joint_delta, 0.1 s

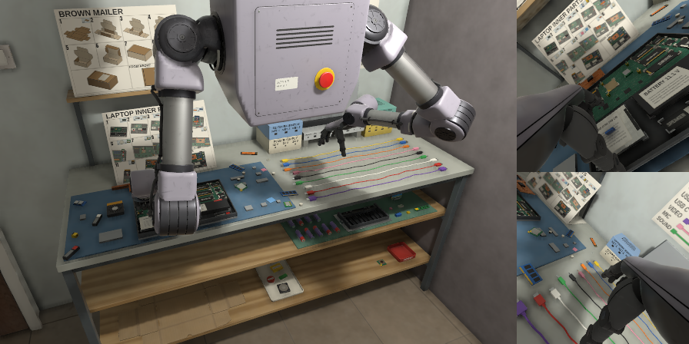R joints -37 43 125 26 -44 13, 320 -370 173, 0 0 -100, 97 25 0, 96, tips 15 -12 123, 26 105 124, 5 106 125, -16 106 122, -40 102 103. L joints -30 11 107 7 -41 3, 304 324 55, 0 1 -100, -100 2 0, 71, tips 15 11 123, 26 -105 125, 5 -44 78, -11 -40 72, -26 -36 69. Torso joints 628. Base. Camera -738 353 814, 80 -31 -52, -36 -93 0

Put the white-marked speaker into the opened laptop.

Rt500500500i500500500m500500500r500500500 L500500500500500500501t500500500i500500500m500501498r500500494l500500492
